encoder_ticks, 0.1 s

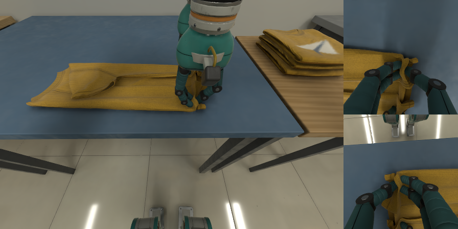R joints 73 38 -76 107 71 -84 -5, 372 -52 21, 0 1 -100, 1 100 1, 2, tips 0 -14 146, 12 7 147, -12 4 148. L joints 84 10 -73 55 -104 82 -29, 502 -58 21, -1 0 -100, 1 -100 0, 4, tips 0 15 146, 12 -5 148, -12 -6 147. Torso joints 483. Base. Head 0 55. Camera 180 0 228, 57 0 -82, 0 -100 0
2879,2476,1187,3271,2857,1093,1989,2,0,-14,146,12,7,147,-12,4,148,2999,2166,1216,2671,870,2982,1718,4,0,15,146,12,-5,148,-12,-6,147,483,0,0,2048,2048,2674

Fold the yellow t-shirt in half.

2878,2477,1185,3271,2855,1094,1989,0,0,17,128,12,-17,133,-12,-22,132,2999,2164,1215,2668,869,2979,1717,0,0,-17,128,12,20,133,-12,19,133,483,0,0,2048,2048,2673
